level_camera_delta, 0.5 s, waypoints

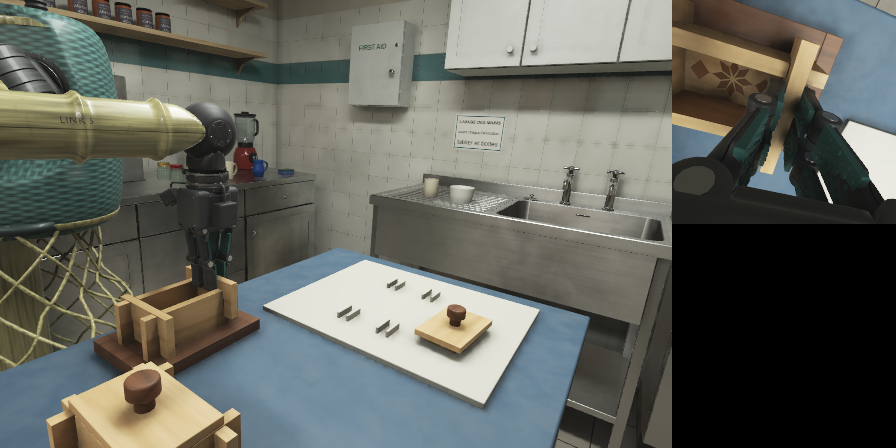R -195 256 606, -1 100 0, 57 1 82, 12. Base. Camera 349, 1 25 97, 100 -4 0

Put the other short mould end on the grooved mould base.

R500514500500500500488 B500500500
